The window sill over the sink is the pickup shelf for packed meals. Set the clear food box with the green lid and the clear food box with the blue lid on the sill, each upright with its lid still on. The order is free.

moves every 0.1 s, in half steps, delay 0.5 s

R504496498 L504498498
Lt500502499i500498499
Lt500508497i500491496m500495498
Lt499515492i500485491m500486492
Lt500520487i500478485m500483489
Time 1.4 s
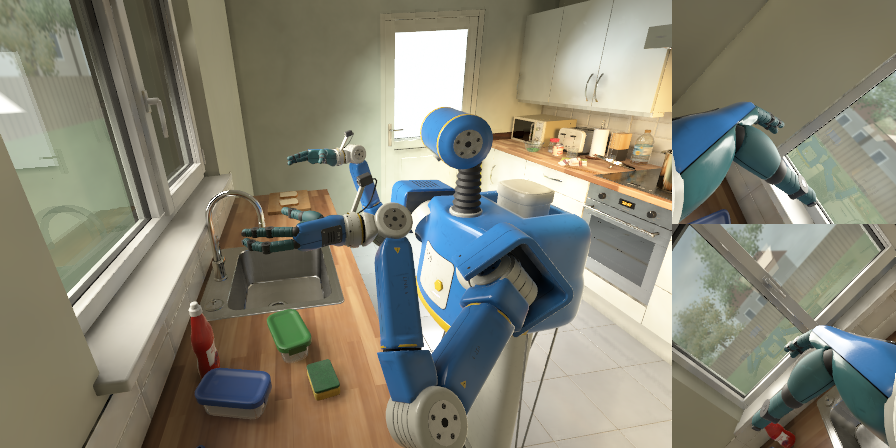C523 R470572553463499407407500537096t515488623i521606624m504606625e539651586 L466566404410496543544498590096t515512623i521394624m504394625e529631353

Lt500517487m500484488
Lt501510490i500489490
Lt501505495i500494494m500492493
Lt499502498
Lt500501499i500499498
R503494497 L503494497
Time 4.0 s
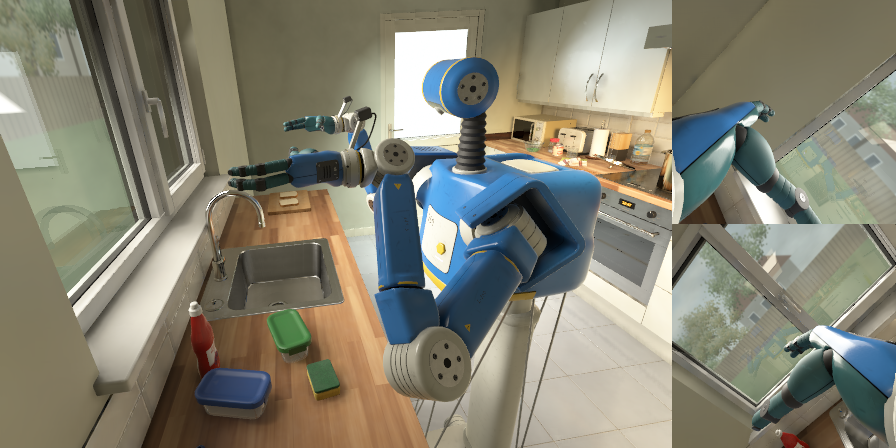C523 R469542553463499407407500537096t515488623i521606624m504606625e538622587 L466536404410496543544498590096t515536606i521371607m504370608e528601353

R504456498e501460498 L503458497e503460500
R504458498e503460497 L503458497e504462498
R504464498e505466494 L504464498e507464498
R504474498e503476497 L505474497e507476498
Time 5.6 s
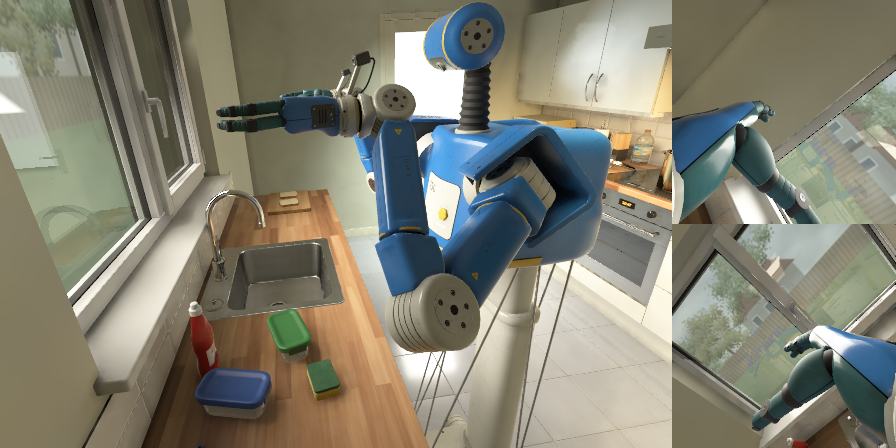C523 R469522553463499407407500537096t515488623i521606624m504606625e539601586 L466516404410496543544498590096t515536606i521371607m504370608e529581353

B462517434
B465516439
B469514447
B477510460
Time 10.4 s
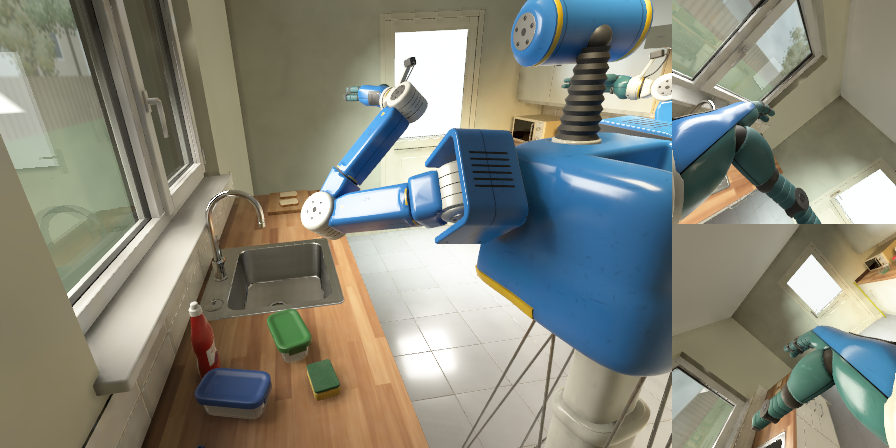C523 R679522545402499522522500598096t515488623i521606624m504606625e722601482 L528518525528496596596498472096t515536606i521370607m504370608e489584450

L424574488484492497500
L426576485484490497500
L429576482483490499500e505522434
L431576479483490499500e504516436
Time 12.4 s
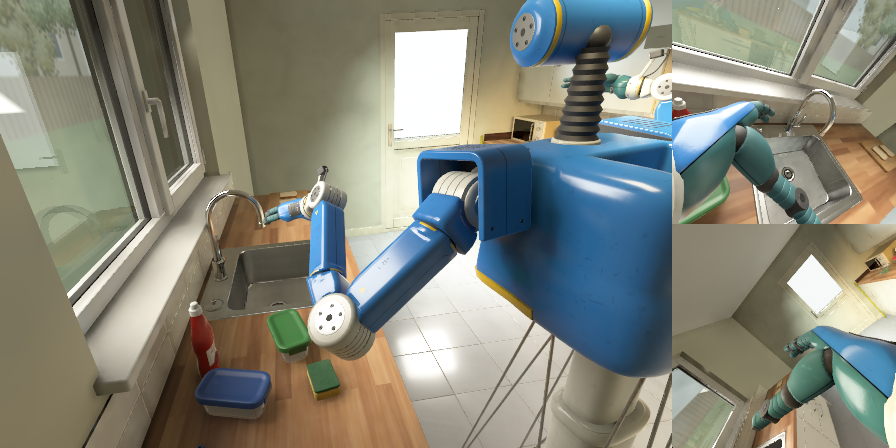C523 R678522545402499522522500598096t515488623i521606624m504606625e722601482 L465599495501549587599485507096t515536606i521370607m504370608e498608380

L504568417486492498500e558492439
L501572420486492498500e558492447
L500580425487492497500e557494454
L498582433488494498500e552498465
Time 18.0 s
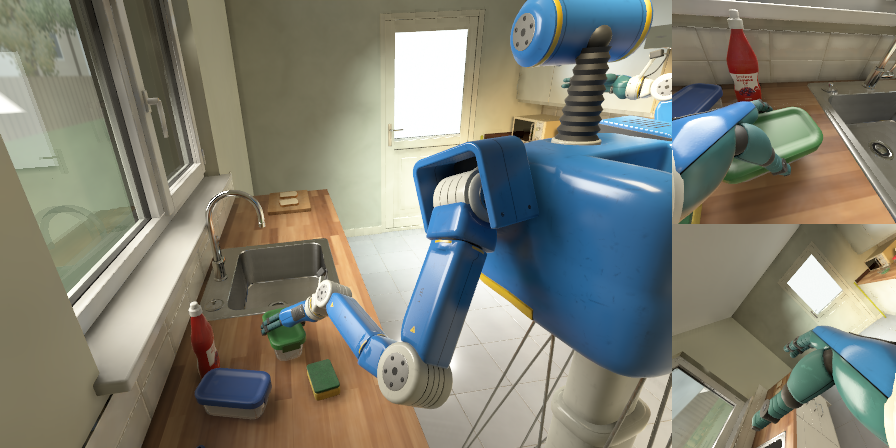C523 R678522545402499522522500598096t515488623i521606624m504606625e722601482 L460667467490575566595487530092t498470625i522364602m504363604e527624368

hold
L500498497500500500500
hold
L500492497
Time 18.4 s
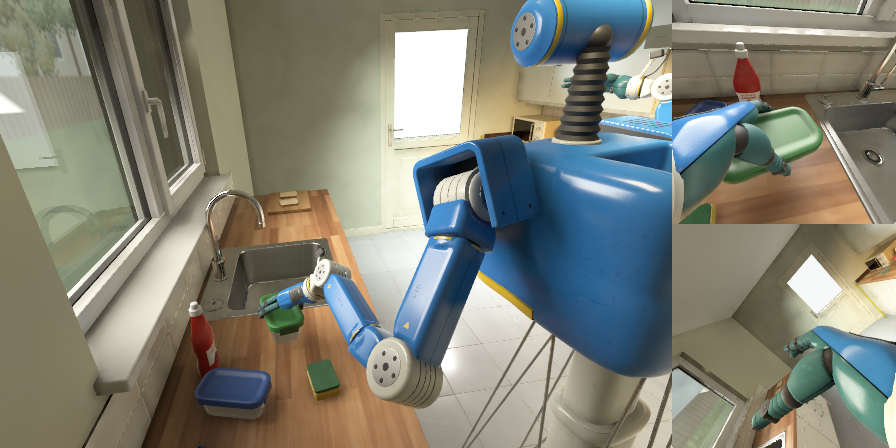C523 R678522545402499522522500598096t515488623i521606624m504606625e722601482 L460653467489575566595487529092t498470625i522364602m504363604e522619365

L495474496
L490450494500502500500
L482428490
L476414488500504500500e459460489
L469402487501506498500e452450489
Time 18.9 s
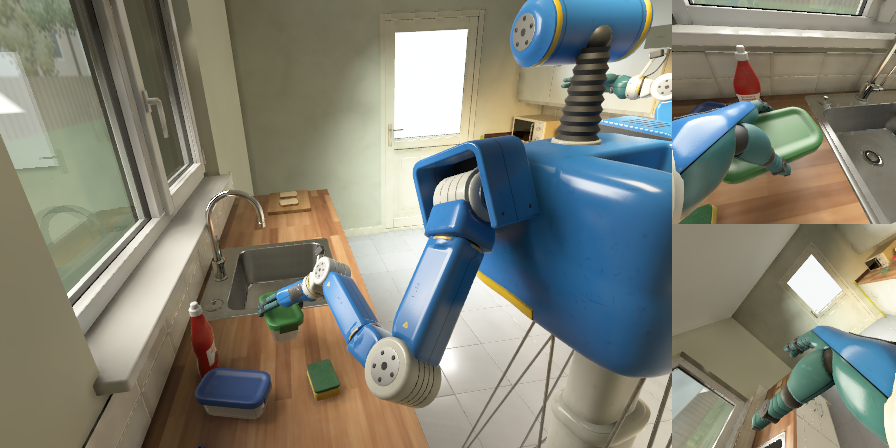C523 R678522545402499522522500598096t515488623i521606624m504606625e722601482 L460653467490575565595487530092t498470625i522364602m504363605e521619365

L467398486500506497500e452448489
L463396485500508497500e455448491
L460398482500508500500e458448494
L453398482501508498500e460448495
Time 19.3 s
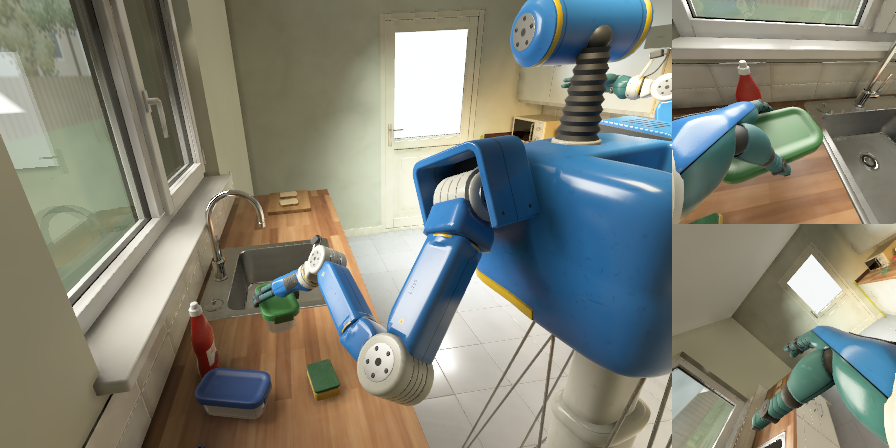C523 R678522545402499522522500598096t515488623i521606624m504606625e722601482 L458644466490575566595487529092t498470625i522364602m504363605e518616364

L450404479501508498500e463452500
L441408477501508498500e466454503
L434420473500508500500e468456507
L419436469500508500500e471462510
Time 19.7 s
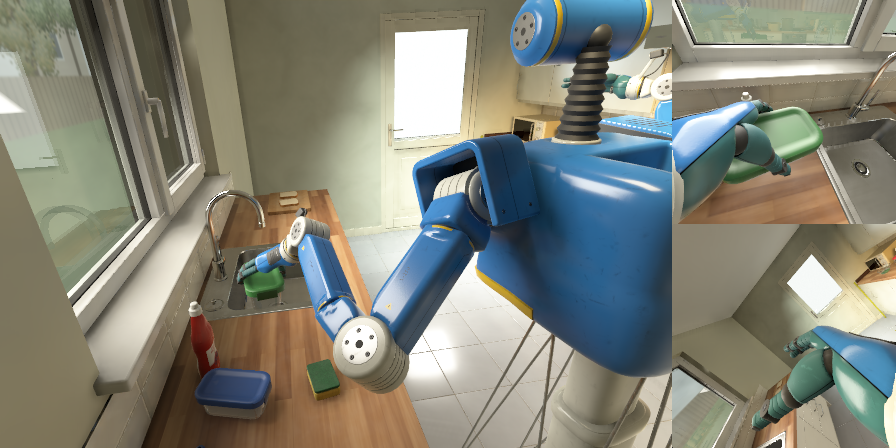C523 R678522545402499522522500598096t515488623i521606624m504606625e722601482 L451622463495575566596485524092t498470625i522364602m504363605e509606362

L409456466501508498500e474470512
L401482462501508498500e476476516
L400502464500508500500
L397512464500506500500
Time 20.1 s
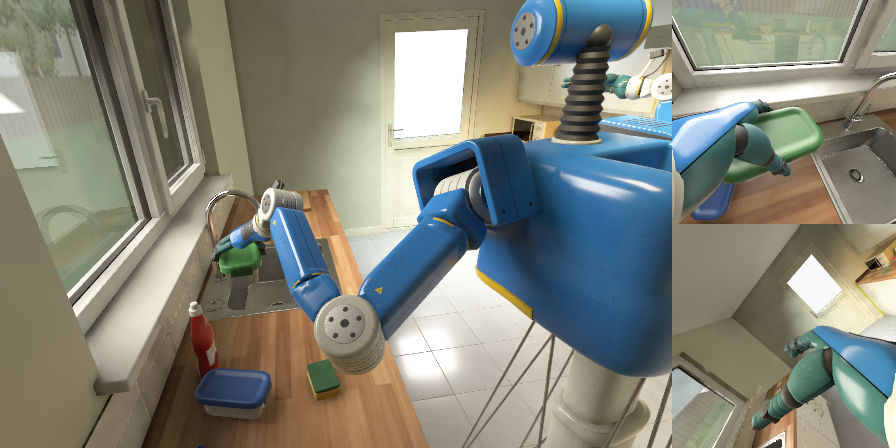C523 R678522545402499522522500598096t515488623i521606624m504606625e722601482 L440603459500574567597484518092t498470625i522364602m504363605e501596362

L398518467502506501500
L397522471502504501500
L400524474500504500500
L407524477
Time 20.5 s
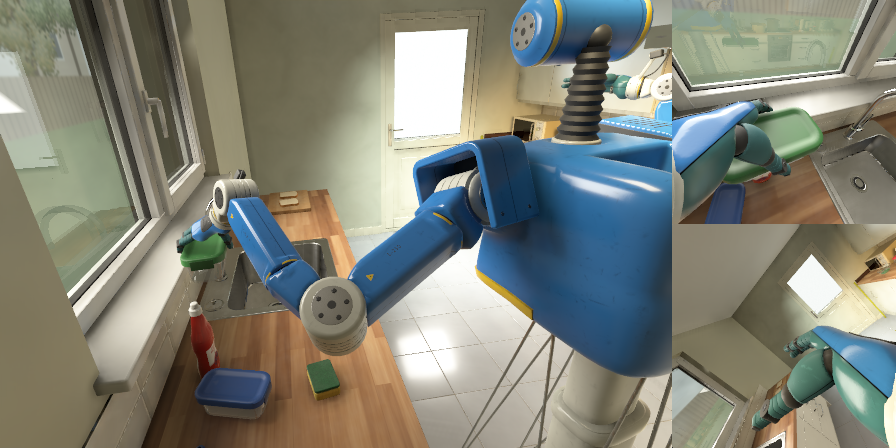C523 R678522545402499522522500598096t515488623i521606624m504606625e722601482 L421596453506574567598482512092t498470625i522364602m504363605e495589364

L417524480
L433520486
L452514492
L478506495499500502500
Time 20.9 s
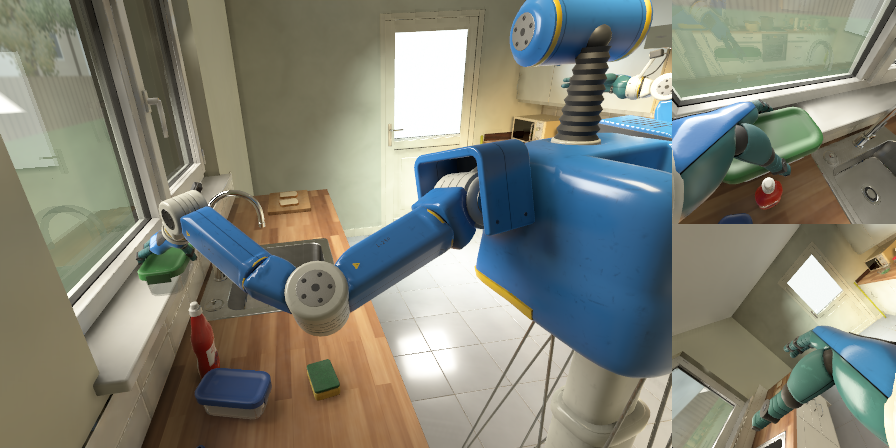C523 R678522545402499522522500598096t515488623i521606624m504606625e722601482 L400601446509573567598482507092t498470625i522364602m504363605e489586372

hold
hold
L504494498
hold
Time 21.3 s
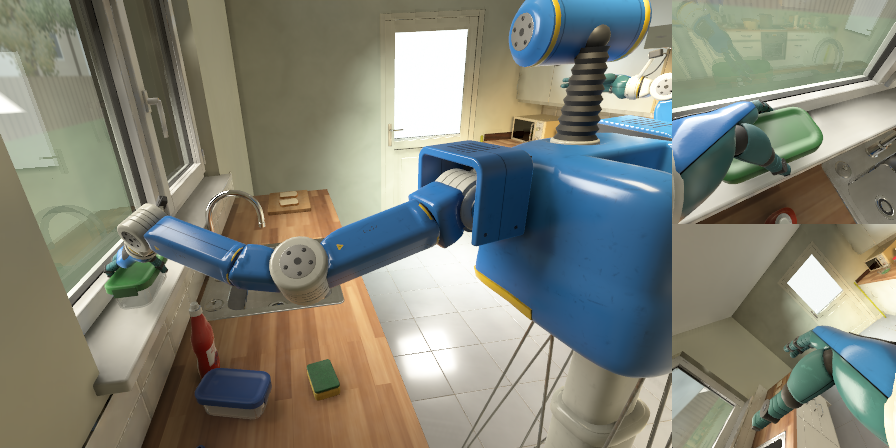C523 R678522545402499522522500598096t515488623i521606624m504606625e722601482 L385605443511573567598481506092t498470625i522364602m504363605e482581386

hold
L501498498
L501502498
L501506498
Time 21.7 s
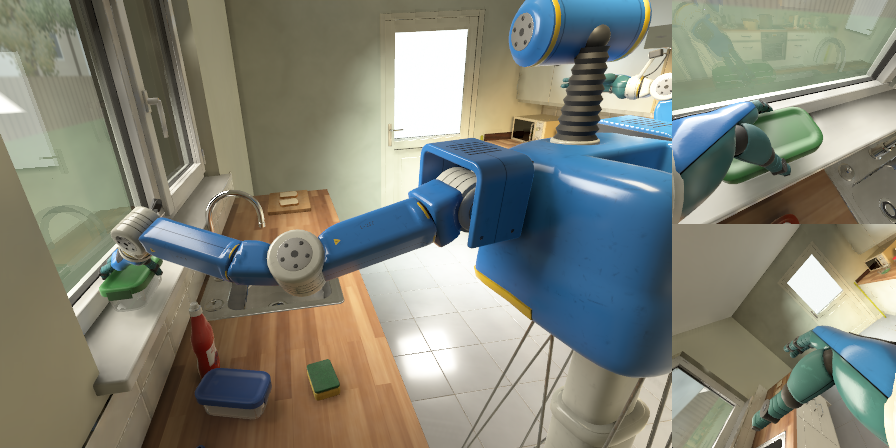C523 R678522545402499522522500598096t515488623i521606624m504606625e722601482 L381607443510574567598481505092t498470625i522364602m504363605e480580390

L503508497
L503508497
L503508497
L501506498
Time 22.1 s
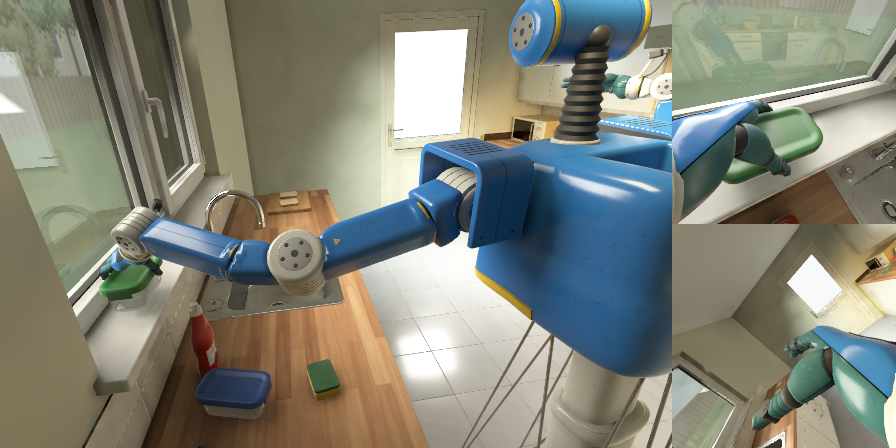C523 R678522545402499522522500598096t515488623i521606624m504606625e722601482 L381607443510574567598481506092t498470625i522364602m504363605e480579390

L503506500
L503508500
L504508498
L503506497
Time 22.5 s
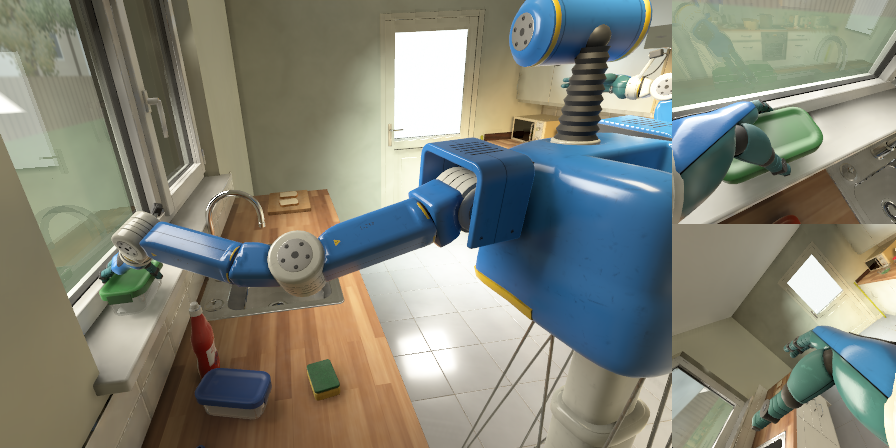C523 R678522545402499522522500598096t515488623i521606624m504606625e722601482 L381609443510574567598481506092t498470625i522364602m504363605e480580391

L503510497
L503494500
L501494498
hold
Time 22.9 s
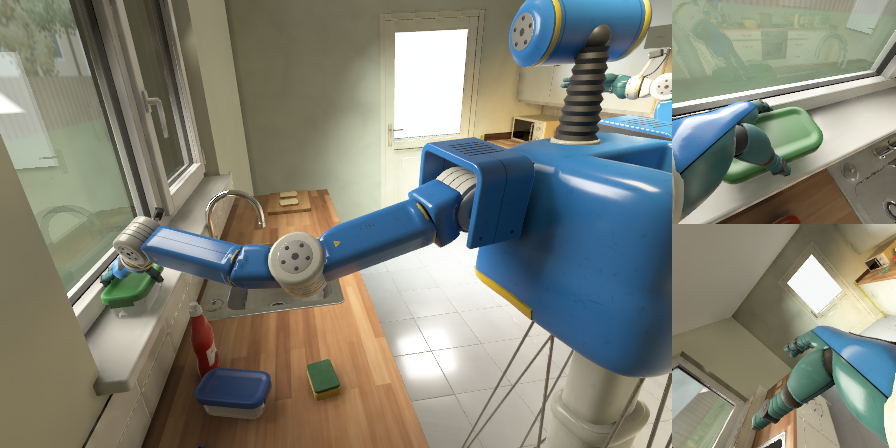C523 R678522545402499522522500598096t515488623i521606624m504606625e722601482 L381612443510574567598481506092t498470625i522364602m505363605e480581392

hold
hold
hold
Lt501491499i499504503m500504502
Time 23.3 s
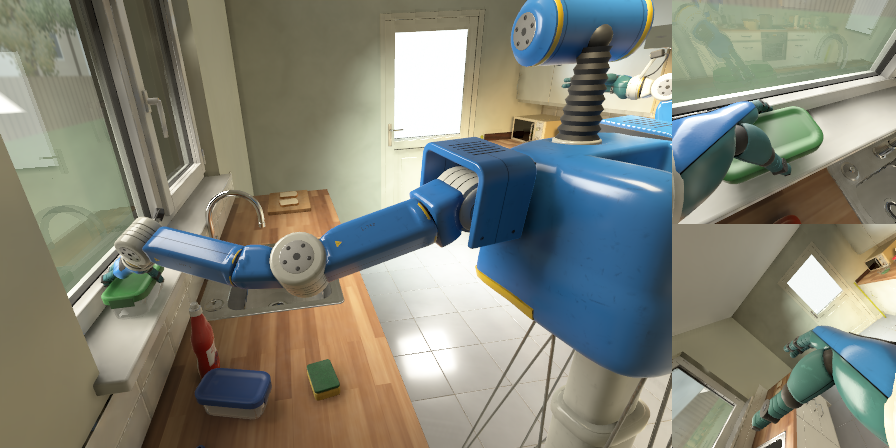C523 R678522545402499522522500598096t515488623i521606624m504606625e722601482 L381612443510574567598482506092t498470625i522364602m505363605e481582392

Lt500499500i500501501m500501501
Lt500502500i500500501m500500501
L504496498t500503500i500500501m500501500
Lt503508499i500502501m500502501
L503494497t509523497i499505503m500505502
L498486496t512537498i499506504m499505503
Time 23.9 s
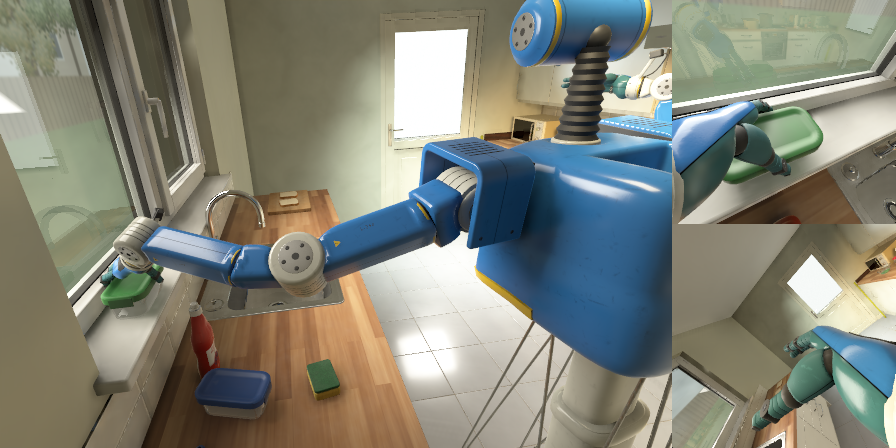C523 R678522545402499522522500598096t515488623i521606624m504606625e722601482 L381612443510574567598481506092t498471625i522364602m505363605e480581392

L495472493t509543493i499504503
L499452486t508545483
L505436478t505531483i499501501m500501501
L523426467t504517487
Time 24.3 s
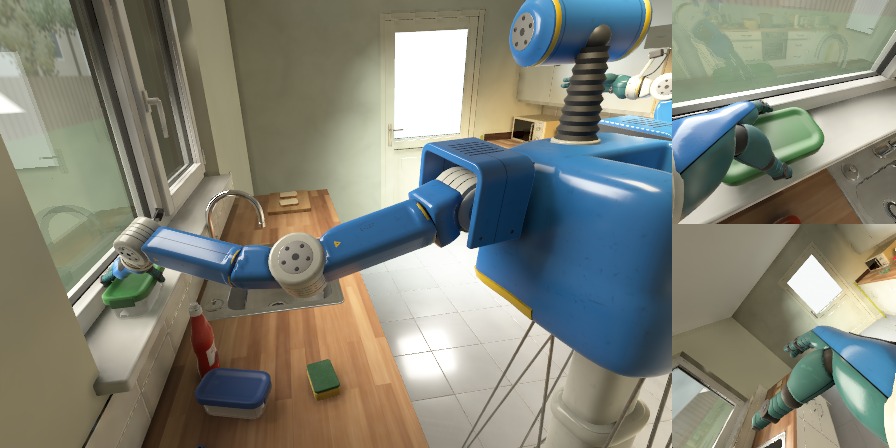C523 R678522545402499522522500598096t515488623i521606624m504606625e722601482 L381612443510574567598481506096t500476625i523364603m505364605e481582391

L544428456t501505494m500501500
L567448441500498500500t501501498
L580476429500494500500
L589496421500486500500
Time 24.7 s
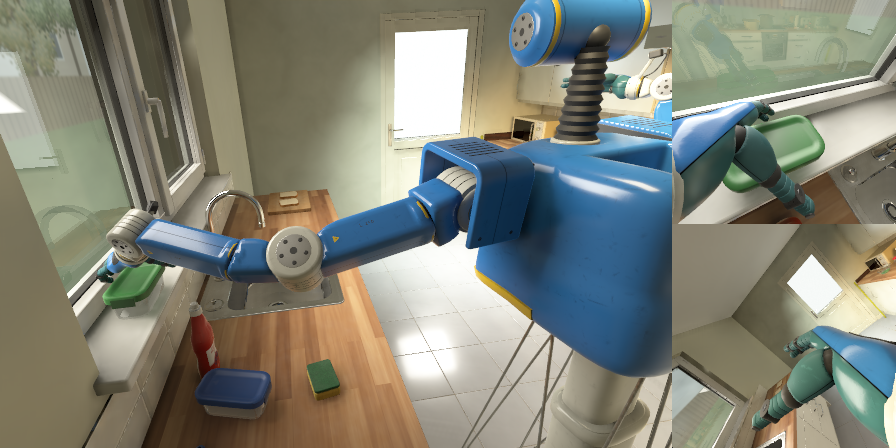C523 R678522545402499522522500598096t515488623i521606624m504606625e722601482 L380605441510574567598481506096t512526616i522369606m504368608e480579392

L591502419500478500500
L591508422500472500500
L591512422500468500500
L591516422500466500500
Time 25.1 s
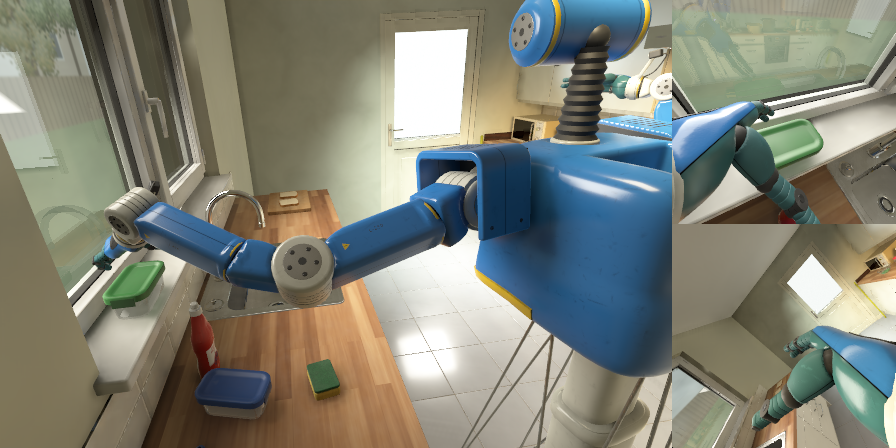C523 R678522545402499522522500598096t515488623i521606624m504606625e722601482 L389594432509574567598482507096t514536606i521370607m504370608e484577379

L590520424500464500500
L587526427500462500500
L585532430500460500500
L582536433500460500500e598536470
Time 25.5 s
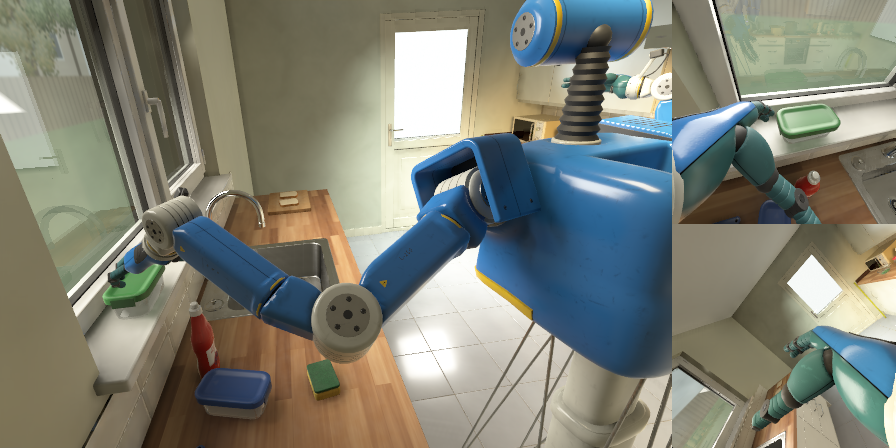C523 R678521545402499522522500598096t515488623i521606624m504606625e722601482 L406595416497574567596483524096t515536606i521370607m504370608e499587358

L577538436500462500500e597534477
L575542438500462500500e598536488
L575546438500462500500e598538498
L577550436499460502500e601538506
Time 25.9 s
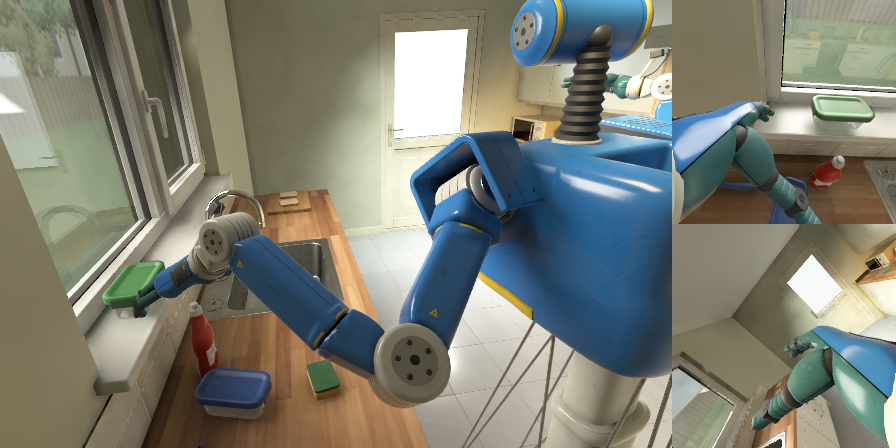C523 R678522545402499522522500598096t515488623i521606624m504606625e722601482 L424600400479574563586484548096t515536606i521370607m504370608e519596346

L575552438499460502500e602536515
L571556440500462500500
L568564440500464500500
L561574439500466500500
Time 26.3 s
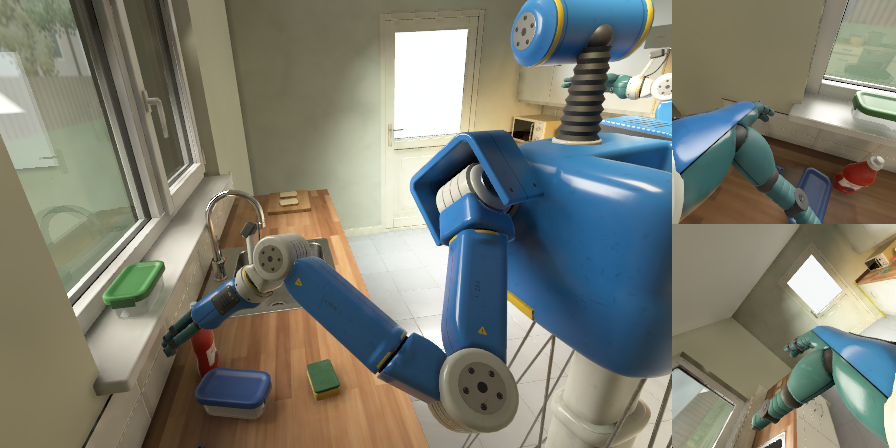C523 R678522545402499522522500598096t515488623i521606624m504606625e722601482 L439608387461574555570485570096t515536606i521370607m504370608e539603341

L550580443499468502500
L530586455499474502500e560528547
L508586468498480499500e531516528
L490572481498488499500e503504505
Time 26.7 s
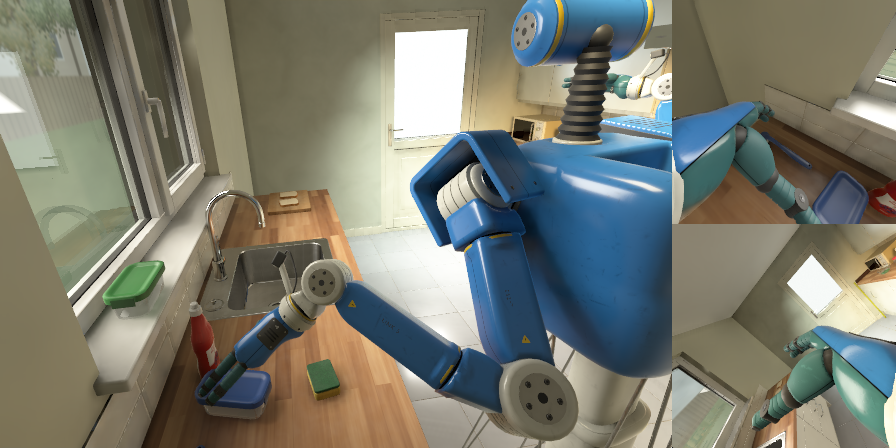C523 R678522545402499522522500598096t515488623i521606624m504606625e722601482 L453619374447574542548486587096t515536606i521370607m504370608e560611344

L481556492500494500500e490502499
L483532496500498500500
hold
hold
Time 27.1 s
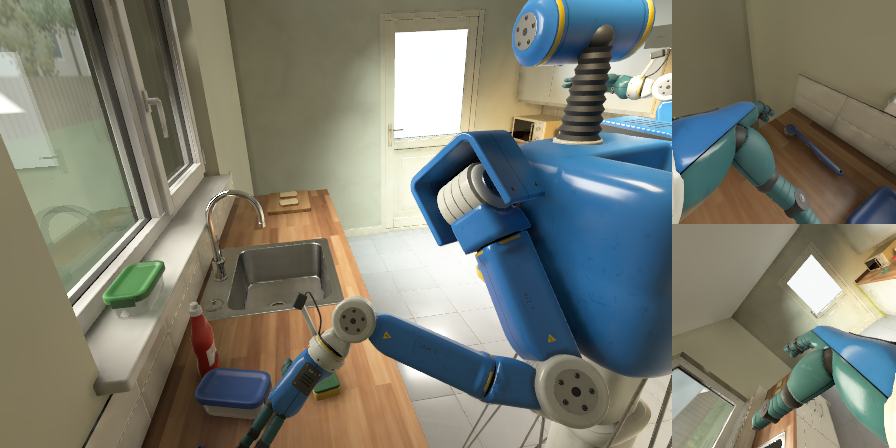C523 R679522545402499522522500598096t515488623i521606624m504606625e722601482 L462635363439573529530487595096t515536606i521370607m504370608e577618354

hold
L500498500
hold
hold
